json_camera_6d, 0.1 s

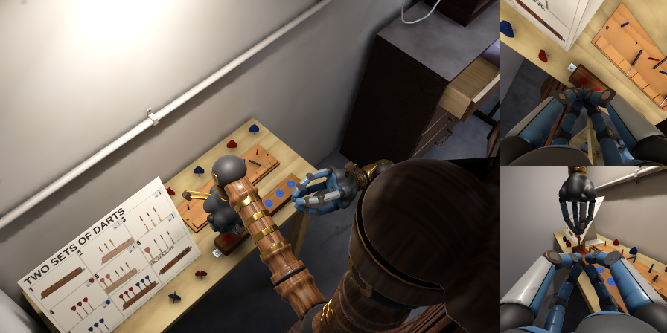R 145 97 1516, -94 28 -20, -25 -18 95, 15, tips 0 -17 179, 17 0 179, 0 17 179, -17 0 179. L -61 165 1446, -4 54 84, -63 -67 40, 0, tips 0 9 179, 9 -1 180, -1 -10 179, -9 0 179. Base. Camera 1431, 3 -54 -84
{"right": {"position": [0.145, 0.097, 1.516], "rotation": [-0.226, -0.944, -0.242, -0.251, -0.183, 0.950], "gripper": 0.015, "thumb": [0.000, -0.017, 0.179], "index": [0.017, 0.000, 0.179], "middle": [0.000, 0.017, 0.179], "ring": [-0.017, 0.000, 0.179]}, "left": {"position": [-0.061, 0.165, 1.446], "rotation": [-0.774, 0.514, -0.368, -0.631, -0.666, 0.398], "gripper": 0.000, "thumb": [0.000, 0.009, 0.179], "index": [0.009, -0.001, 0.180], "middle": [-0.001, -0.010, 0.179], "ring": [-0.009, 0.000, 0.179]}, "base": [0.000, 0.000, 0.000]}

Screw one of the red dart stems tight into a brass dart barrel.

{"right": {"position": [0.144, 0.097, 1.516], "rotation": [-0.226, -0.944, -0.241, -0.251, -0.183, 0.951], "gripper": 0.015, "thumb": [0.000, -0.017, 0.179], "index": [0.018, 0.000, 0.179], "middle": [0.000, 0.017, 0.179], "ring": [-0.017, 0.000, 0.179]}, "left": {"position": [-0.061, 0.165, 1.445], "rotation": [-0.685, 0.596, -0.418, -0.727, -0.592, 0.348], "gripper": 0.000, "thumb": [-0.003, -0.003, 0.172], "index": [-0.006, 0.000, 0.171], "middle": [-0.001, 0.008, 0.169], "ring": [0.006, 0.000, 0.170]}, "base": [0.000, 0.000, 0.000]}
